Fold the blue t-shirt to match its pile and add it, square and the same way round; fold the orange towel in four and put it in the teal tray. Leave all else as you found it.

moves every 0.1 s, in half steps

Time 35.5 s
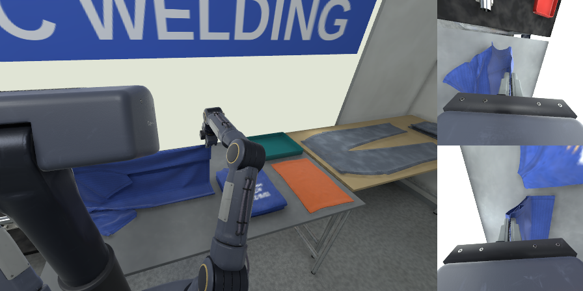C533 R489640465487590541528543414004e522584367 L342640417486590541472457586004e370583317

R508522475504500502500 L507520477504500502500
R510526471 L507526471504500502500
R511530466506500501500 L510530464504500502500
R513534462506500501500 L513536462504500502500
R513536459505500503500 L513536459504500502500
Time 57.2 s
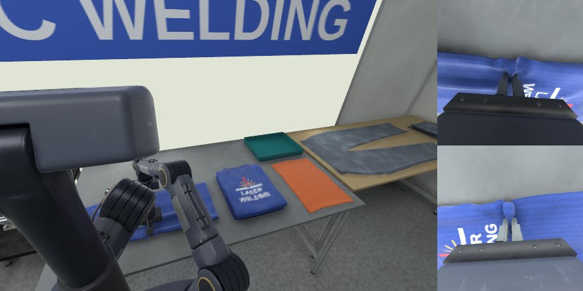C533 R417702432500600500595500531006e466613379 L430702390493597521405500469009e453588326

R502488496 L502486499
R502476496 L502474499
R500462497 L500462497
R500450497 L499452496
R500440497 L502442496
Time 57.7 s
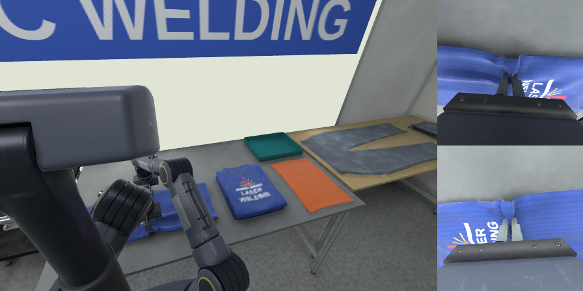C533 R417695431500600500595500531006e467609378 L430694390493598521405500469009e452585321

R500434497 L502436496
R500430497 L502432496
R499428496 L499430496e498482463
R499428496 L501430494e497484464
R500432497 L501432494e495484468
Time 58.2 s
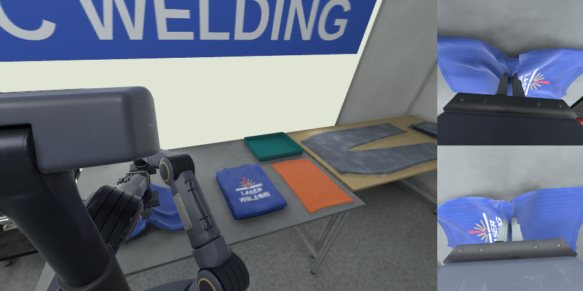C533 R417676431500600500595500531006e469603375 L430675389493597521405500469009e451580311

R502430496 L501430494e492482468
R501430494 L502432493e492484471
R501430492 L502432490e491486469
R502430490 L503432487502500499500e491486469
R504432486 L506430485
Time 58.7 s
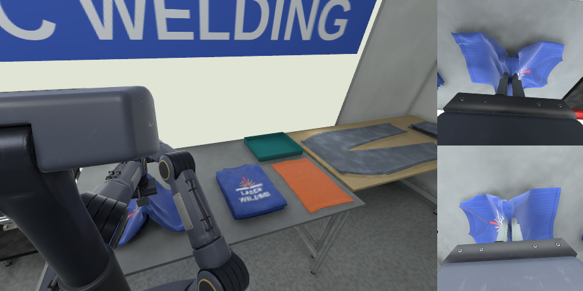C533 R417658430500600500595500531006e470599372 L431657387494597522405501469009e449575302

R505430481 L506430482
R505430478 L506430479
R507430477 L505432478
R507434477 L507434477
R507434474 L508434475
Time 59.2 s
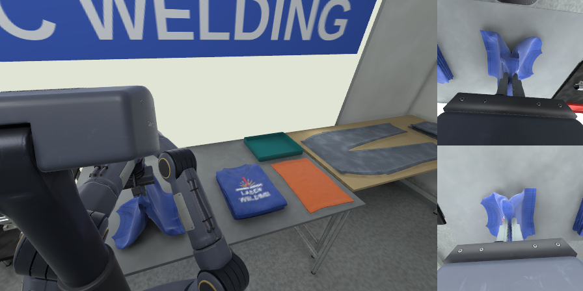C533 R419640424500600500595500531006e472593368 L432640382494597522405501469009e445571293

R509434472500502500500 L507434474498502501500
R511436473500504500500 L504436473500506503500e491494476
R514438473498512504500 L502440470498512504500
R519442472498518507500 L498444468498518507500
R523450474498520507500 L493450469498520507500
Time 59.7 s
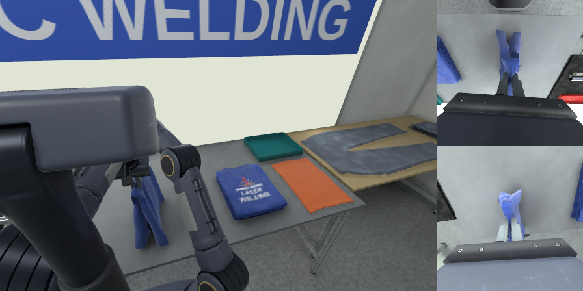C533 R422624418497600500598503521006e475587363 L433624375492597522402497479009e441569285

R522458477498518504500 L492458471499518506500
R519466479498514504500 L493466475499514506500
R515474483500510503500 L494474479498510504500
R511482488500506503500 L496482485500508503500
R508488494498504501500 L500488490
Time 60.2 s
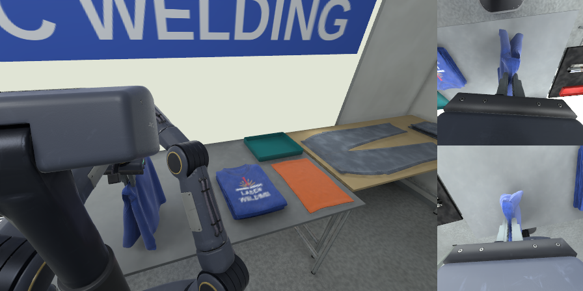C533 R426617414494600499599507512006e481582360 L431617370491597522401494489009e436567280

R505492496 L501494494500504500500
R502496496500502500500
hold
L500498497
hold
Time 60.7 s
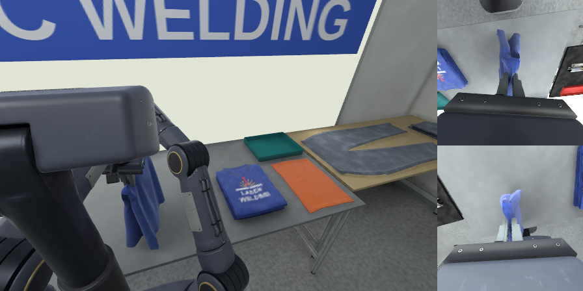C533 R427617414494600499599507511006e481582359 L431616370492597522401494490009e435567279

hold
hold
hold
hold
hold
